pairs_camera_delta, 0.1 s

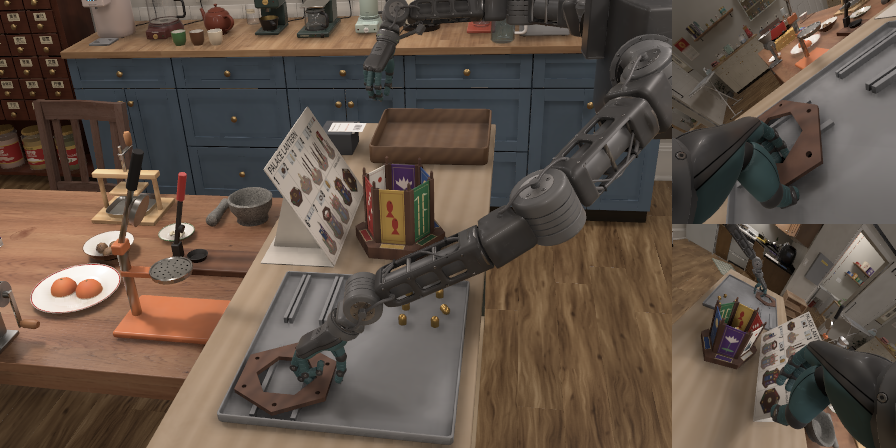R 128 -361 2074, 7 87 48, -59 43 -69, 28, tips 15 26 124, 24 68 125, 6 69 125, -10 41 66. L -24 297 1458, 13 88 46, 97 -1 -24, 42, tips 15 -18 124, 24 -75 125, 6 -75 125, -10 -40 66. Base. Camera 988, -7 -87 -48

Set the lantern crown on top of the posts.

R: position x=+0 y=+0 z=+0 grip=-1 thumb thumb_x=+0 thumb_y=+0 thumb_z=+0 index index_x=+0 index_y=+0 index_z=+0 middle middle_x=+0 middle_y=-1 middle_z=-1 ring ring_x=+0 ring_y=+0 ring_z=+0 | L: position x=+0 y=+4 z=+2 rotation rx=-0.1 ry=+0.0 rz=+0.1 grip=-8 thumb thumb_x=+0 thumb_y=-5 thumb_z=+0 index index_x=+0 index_y=+4 index_z=+0 middle middle_x=+0 middle_y=+3 middle_z=+0 ring ring_x=+0 ring_y=+0 ring_z=+0 | base forward=+0 left=+0 turn_left=+0.0
